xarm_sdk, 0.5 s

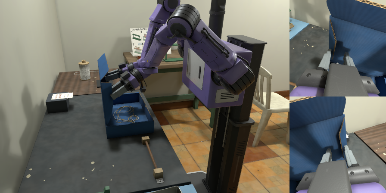R 527 -230 200, 94 -16 -31, -16 -99 0, 43. L 520 5 201, 85 18 -49, 20 -98 0, 42. Base. Camera 560 968 626, -18 -89 -42, -98 19 0
right.set_servo_cartesian([527.0, -230.2, 200.4, -180.0, -71.9, -9.4])
right.set_gripper_position(388)
left.set_servo_cartesian([519.7, 4.9, 201.3, -179.6, -60.6, 11.3])
left.set_gripper_position(383)
base.move(0.0, 0.0, 0.0)

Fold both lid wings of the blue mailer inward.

right.set_servo_cartesian([528.3, -227.8, 200.5, -180.1, -71.9, -8.9])
right.set_gripper_position(389)
left.set_servo_cartesian([521.5, 2.7, 202.3, -179.7, -60.7, 10.8])
left.set_gripper_position(379)
